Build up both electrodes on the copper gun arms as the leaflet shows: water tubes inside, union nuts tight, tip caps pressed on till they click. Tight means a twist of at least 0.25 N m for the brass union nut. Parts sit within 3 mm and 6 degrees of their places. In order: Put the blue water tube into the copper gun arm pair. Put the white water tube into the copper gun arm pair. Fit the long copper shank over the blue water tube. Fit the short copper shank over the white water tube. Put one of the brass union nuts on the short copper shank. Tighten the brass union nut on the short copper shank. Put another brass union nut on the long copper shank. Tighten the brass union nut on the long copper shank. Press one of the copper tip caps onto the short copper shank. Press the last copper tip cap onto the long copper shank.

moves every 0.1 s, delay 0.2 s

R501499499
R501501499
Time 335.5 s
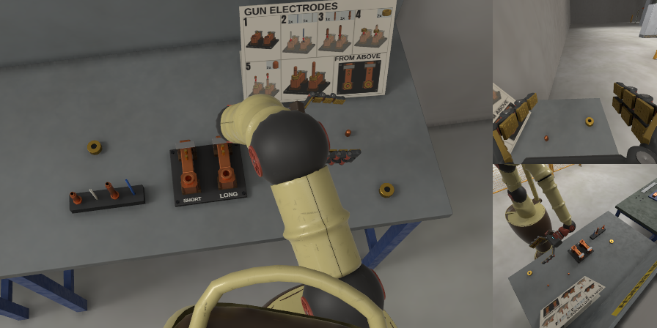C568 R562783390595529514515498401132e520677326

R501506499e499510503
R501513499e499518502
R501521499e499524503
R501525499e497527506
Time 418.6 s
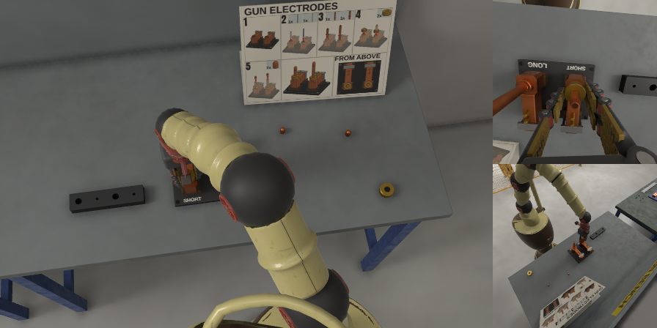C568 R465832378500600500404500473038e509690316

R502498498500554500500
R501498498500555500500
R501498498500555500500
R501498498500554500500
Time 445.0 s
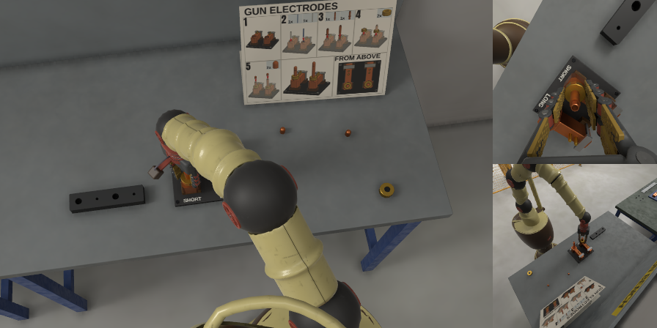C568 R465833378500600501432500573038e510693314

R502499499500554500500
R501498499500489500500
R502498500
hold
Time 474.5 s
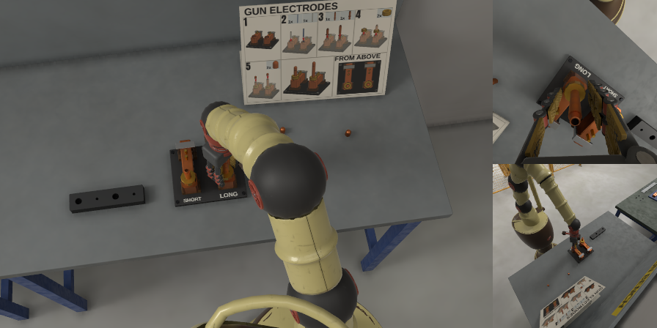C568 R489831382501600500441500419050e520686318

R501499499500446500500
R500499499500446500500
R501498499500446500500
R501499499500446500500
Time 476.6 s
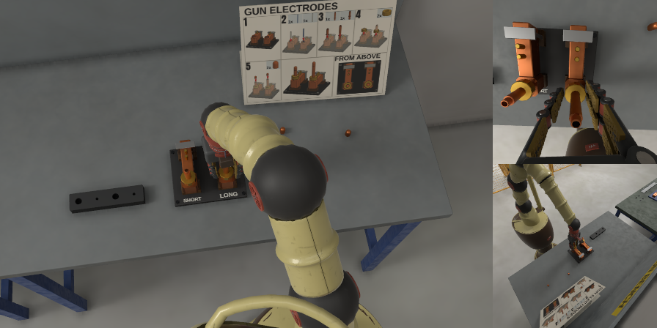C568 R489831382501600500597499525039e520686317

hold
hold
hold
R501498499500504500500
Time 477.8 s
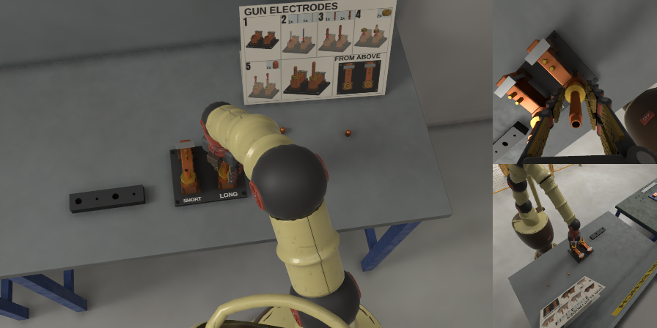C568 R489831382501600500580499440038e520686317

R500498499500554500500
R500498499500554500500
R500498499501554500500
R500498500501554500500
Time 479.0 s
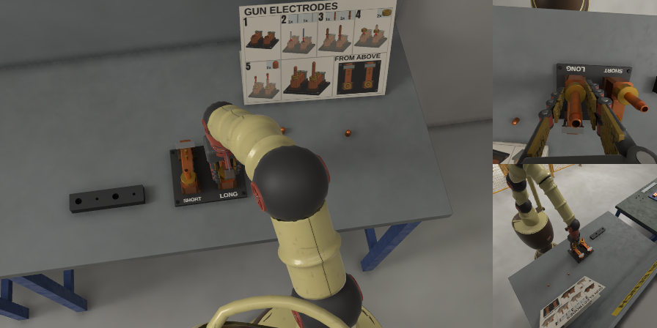C568 R490832382500600499401500484038e521687317

R500498501501554499500
R500498501501554499500
R501498501500554500500
R501498501500554500500
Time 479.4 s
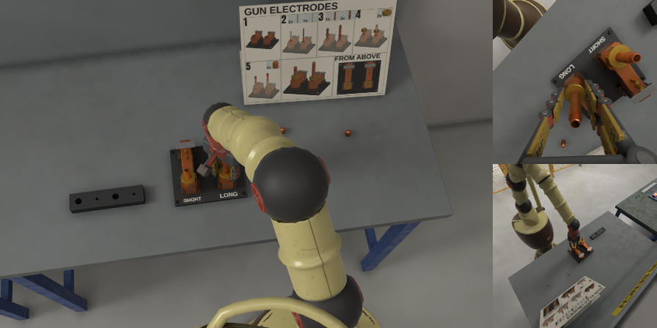C568 R489832382500600500419500558038e521687317

R501498501500554500500
R501498501500554500500
R501498501500554500500
R501498500500554500500
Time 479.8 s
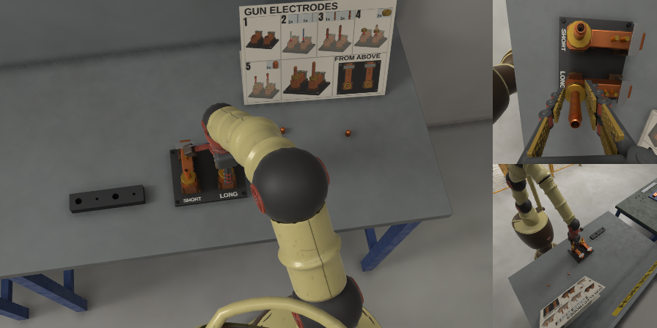C568 R489832382500600500484500599038e521687317

R501498500500554500500
R501498500500550500500
R502498500500532500500
hold
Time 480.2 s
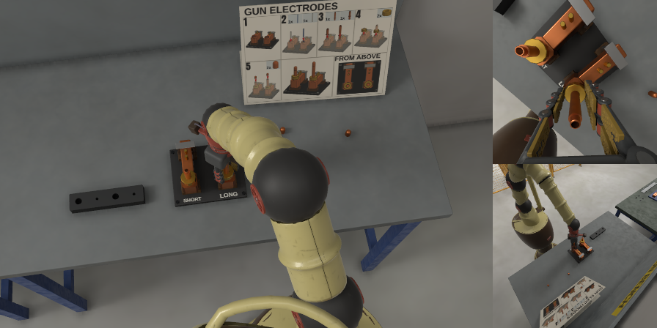C568 R489832382500600500558500582038e521687316

R502498500500502500500
hold
hold
R501498500500500500512
hold
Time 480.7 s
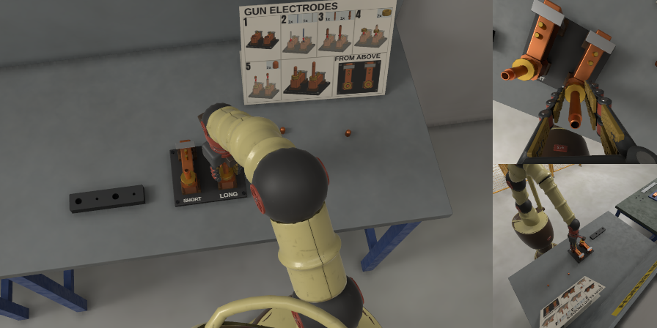C568 R489832382500600500579500562038e521687316

hold
hold
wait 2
R502499499500496500500
R502499499500478500500
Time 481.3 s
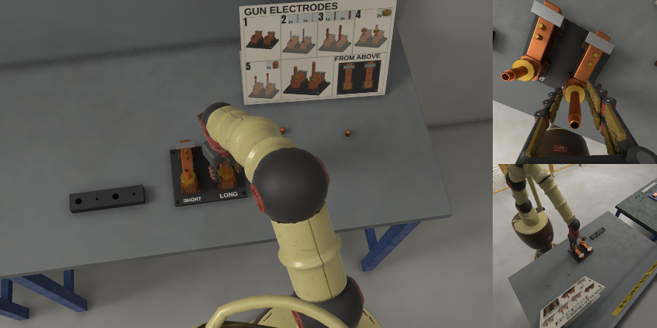C568 R489831382500600501579500562050e521687316

R502499499500459500500
R501498499500448500500
R501498499500446500500
R501498499500446500500
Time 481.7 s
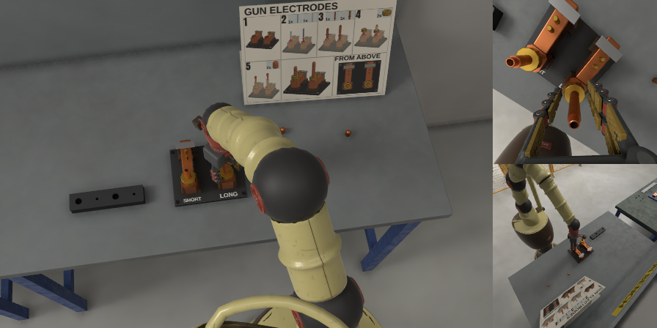C568 R489832382500600500557500582050e521687316

R501499499500446500500
R501498500500446500500
R501498500500447500500
R501498500500447500500
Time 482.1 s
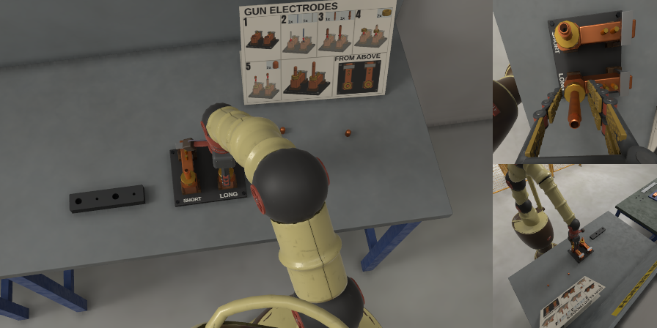C568 R489832382500600500482500598050e521687316

R502499499500446500500
R502498499499446500500
R501498499499446500500
R501499500500446500500
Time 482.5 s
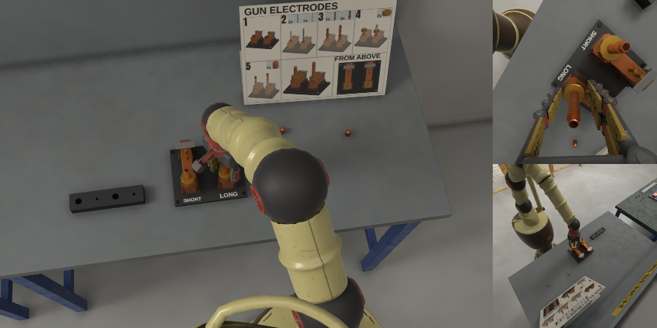C568 R489832382500600501418500557050e521687316

R501499500500447501500
R501498499500447500500
R501498499500446500500
R501499499500446500500
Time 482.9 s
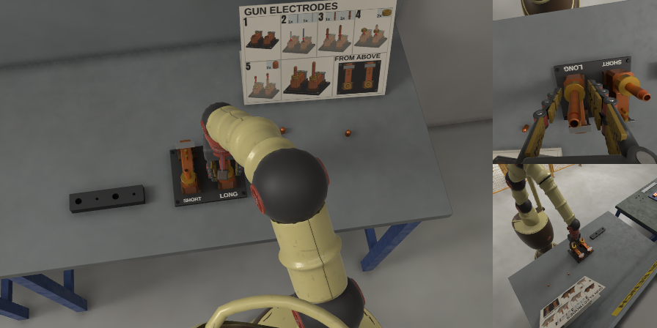C568 R489832382500600500400500493050e521687316

R502499500500446500500
R502498500500446500500
R501498500500446500500
R501498499500447500500
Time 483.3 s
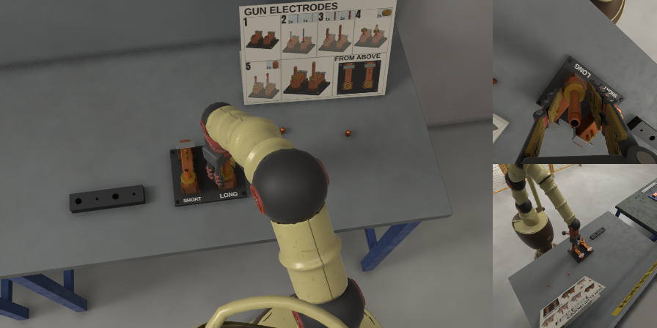C568 R489832382501600500442500419050e521687316

R501499499500447500500
R501499499500446501500
R501498500500446501500
R502498500500446500500
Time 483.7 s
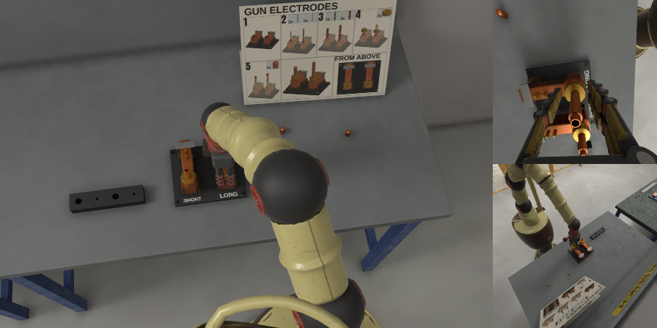C568 R489832382501600500515500401050e521687316

R501498499500446500500
R501499499500446500500
R501499499500447500500
R501499499500447500500
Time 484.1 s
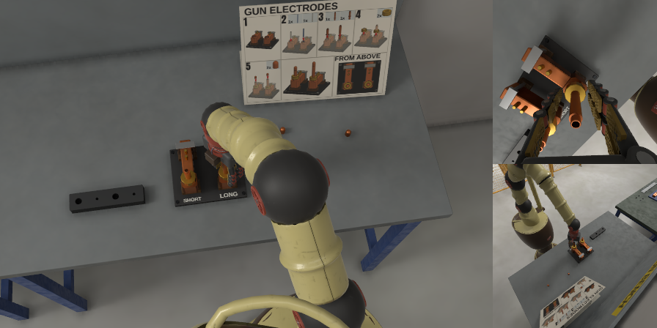C568 R489832382501600500581500441050e521687316

R501498500500450500500
R501498500500468500500
R502498499500488500500
R502499499500498500500
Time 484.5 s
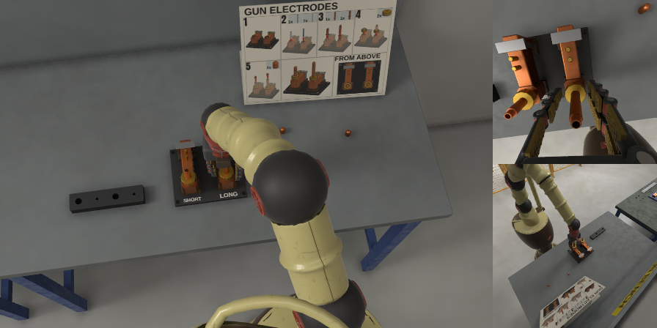C568 R489832382501600500599499513050e521688316

hold
R501499500500500500478
hold
hold
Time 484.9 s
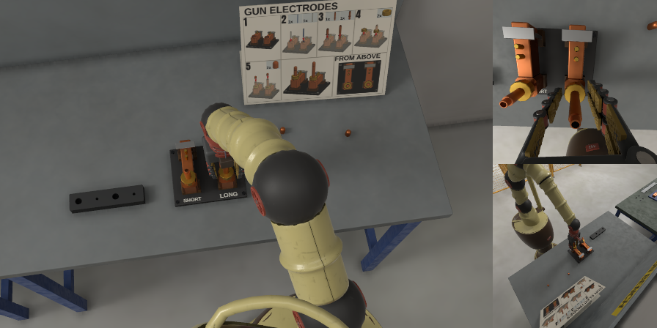C568 R489832382501600500597499524050e521688316

R501498499
hold
hold
hold
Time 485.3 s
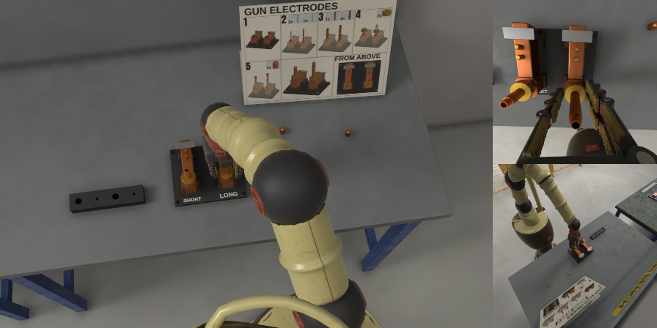C568 R489832382501600500597499524040e521688316

hold
hold
hold
R501498499500504501500
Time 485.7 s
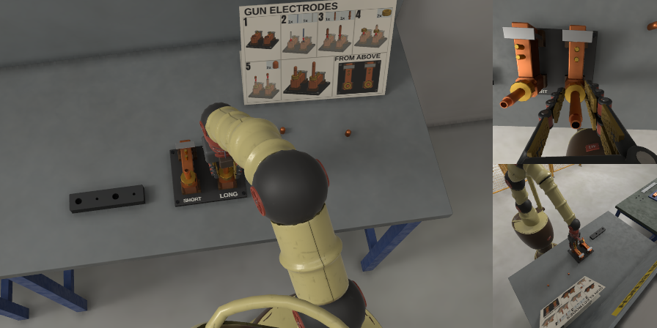C568 R489832382501600500597499524038e521688316

R501499499500522501500
R501499499500541500500
R501499499500552500500
R501499499500554500500
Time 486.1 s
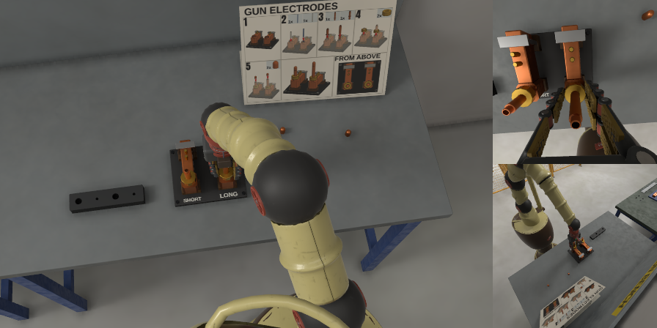C568 R489832382501600500600499504038e521688316

R501499499500554500500
R501499499501554500500
R501499499501554500500
R500499499500554500500
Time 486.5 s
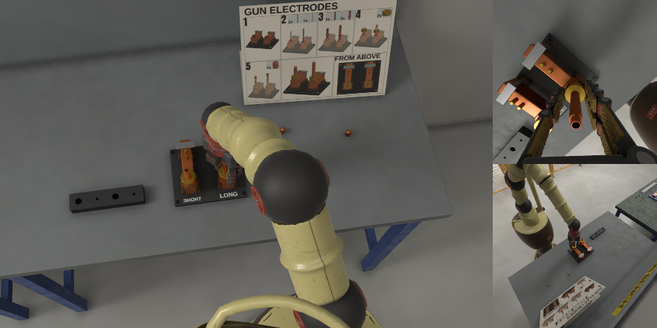C568 R489832382501600500574499433038e521688316

R500499499500554501500
R500499499501553501500
R500499499501553500500
R500499500500554500500
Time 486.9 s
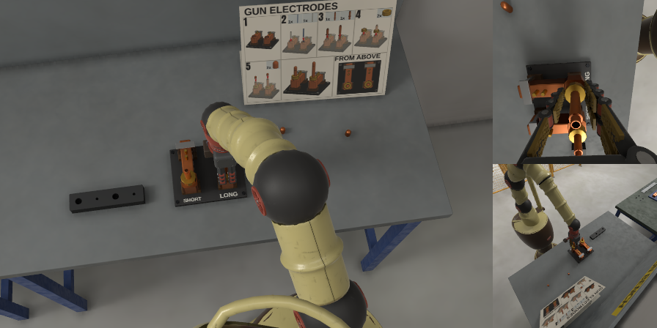C568 R490832382501600500505500400038e521688316

R500499500501554500500
R500499500501554500500
R500498500501554501500
R500498500501554500500
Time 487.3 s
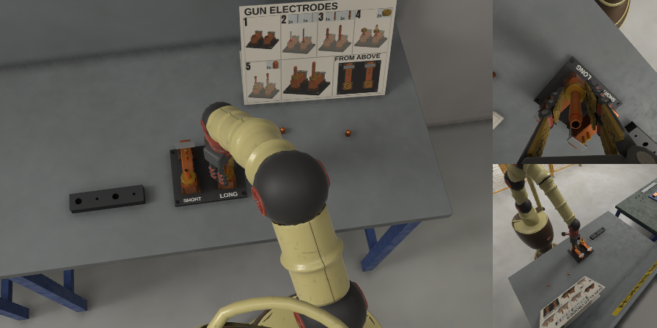C568 R490832382501600499441500419038e521688316

R500498500501554500500
R500498500501554500500
R500498501501554500500
R500498501501554500500
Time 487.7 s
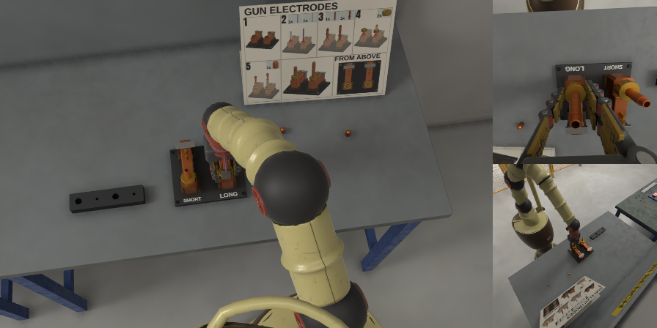C568 R490832382500600499400500494038e521688316

R500498501501554500500
R500498501501554500500
R501498501501554500500
R501498501500554500500
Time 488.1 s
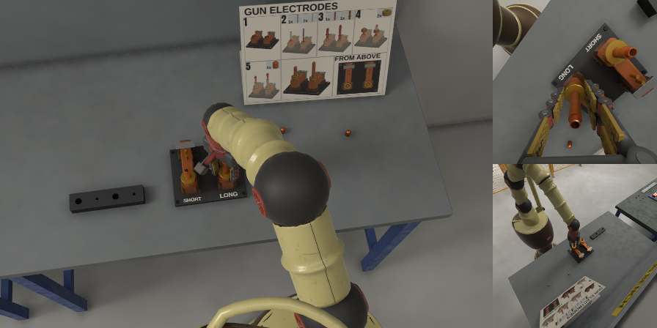C568 R489832382500600500419500558038e521688316

R501498501500554500500
R501498501500553499500
R501498501500553499500
R501498500500554500500
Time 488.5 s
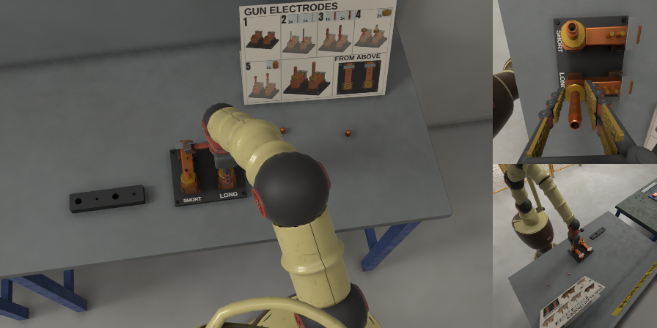C568 R489832382500600500493500600038e521688316

R501498500501554500500
R501498500501550500500
R502498500501532500500
R502498500501513500500
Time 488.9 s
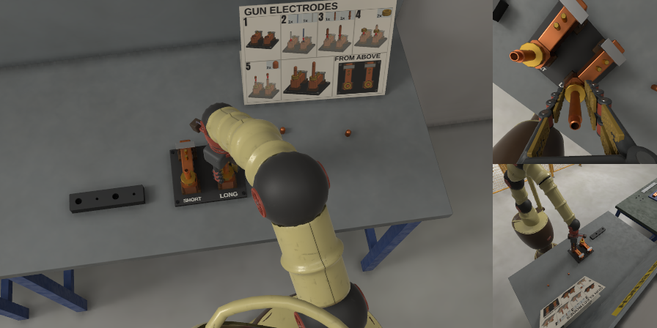C568 R489832382500600500564500577038e521688316

hold
hold
R501498500500500500512
hold
hold
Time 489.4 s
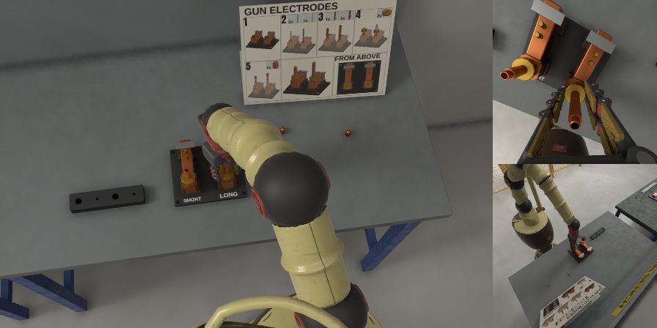C568 R489832382500600500578500562038e521688315

hold
hold
hold
hold
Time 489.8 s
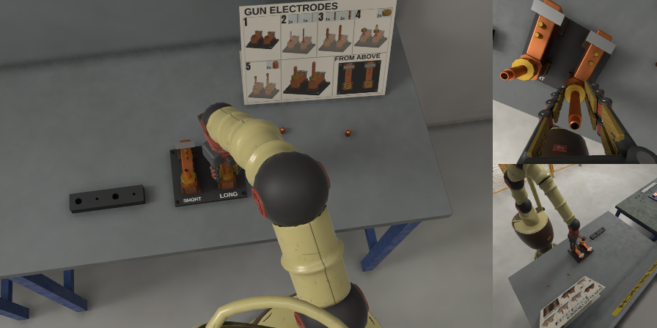C568 R489832382500600500578500562041e521688316

hold
R502499499500496500500
R502499499500478500500
R501499499500459500500
